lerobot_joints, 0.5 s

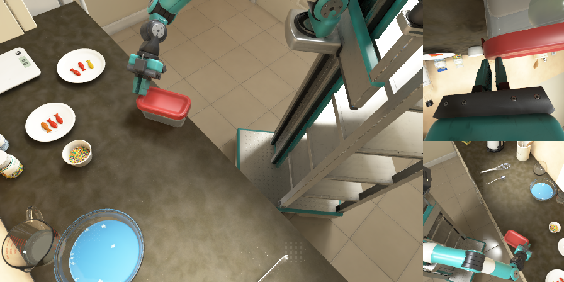R joints -7 68 75 -51 9 -46, 788 170 1007, 16 80 -58, -97 24 5, 11. Torso joints 818. Camera 582 713 1696, -4 -49 -87, -99 -6 8
{"j1.pos": -6.5, "j2.pos": 67.5, "j3.pos": 75.1, "j4.pos": -51.4, "j5.pos": 8.7, "j6.pos": -46.4, "grip.pos": 11, "t1.pos": 818.0}

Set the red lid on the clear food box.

{"j1.pos": -8.7, "j2.pos": 65.6, "j3.pos": 76.9, "j4.pos": -45.5, "j5.pos": 9.6, "j6.pos": -48.1, "grip.pos": 0, "t1.pos": 817.9}
